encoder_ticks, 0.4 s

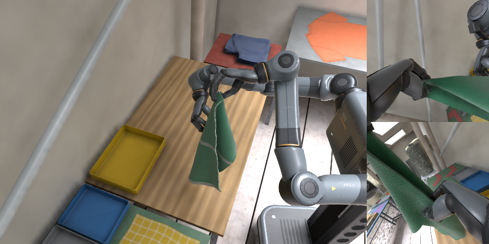R joints 58 35 -20 73 113 -86 22, 602 -40 394, -68 61 -41, 70 71 -9, 0, tips 16 35 125, 24 50 125, 6 52 127, -13 48 121. L joints 91 32 -46 101 27 -104 31, 607 9 606, 54 42 -73, -83 40 -38, 0, tips 16 -43 121, 24 -55 124, 6 -55 124, -13 -50 121. Torso joints 710. Base. Camera 675 666 1234, 4 -66 -75, -100 -6 0
2711,2448,1825,2877,3336,1066,2296,0,16,35,125,24,50,125,6,52,127,-13,48,121,3079,2418,1520,3203,2359,859,2396,0,16,-43,121,24,-55,124,6,-55,124,-13,-50,121,710,0,0,2048

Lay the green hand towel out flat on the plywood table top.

2665,2533,1822,3019,3290,1140,2337,0,22,78,101,22,27,113,6,35,118,-12,48,120,3045,2436,1547,3239,2352,873,2418,0,22,-73,104,22,-34,114,6,-45,118,-13,-50,121,710,0,0,2048
